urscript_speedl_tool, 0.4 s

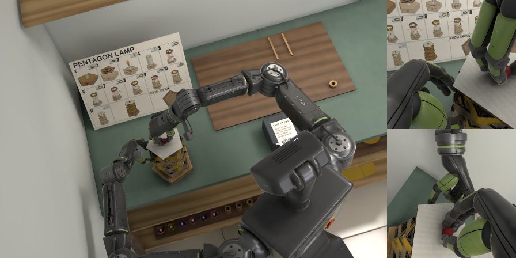R -243 1514 748, -1 100 1, -98 -1 -18, 8, tips 14 35 125, 24 57 125, 6 59 126, -10 42 57, -22 41 52. L -307 1585 734, 55 82 19, 34 0 -94, 38, tips 15 -20 124, 24 -73 126, 6 -73 125, -10 -40 66, -22 -39 60. Base. Camera 1740, -8 88 46, 100 9 0

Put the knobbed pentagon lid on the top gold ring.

speedl(in_tool([-0.002, -0.006, 0.001, 0.00, 0.00, 0.00]), a=5) # right
rq_move(255) # right
set_thumb([0.000, 0.000, 0.000]) # right
set_index([0.000, 0.000, 0.000]) # right
set_middle([-0.001, 0.003, 0.002]) # right
set_ring([0.000, 0.000, 0.000]) # right
set_little([0.000, 0.000, 0.000]) # right
speedl(in_tool([0.000, 0.000, 0.000, 0.00, 0.00, 0.00]), a=5) # left
rq_move(154) # left
set_thumb([0.000, 0.000, 0.000]) # left
set_index([0.000, 0.000, 0.000]) # left
set_middle([0.000, 0.000, 0.000]) # left
set_ring([0.000, 0.000, 0.000]) # left
set_little([0.000, 0.000, 0.000]) # left
set_base([0.000, 0.000, 0.000])
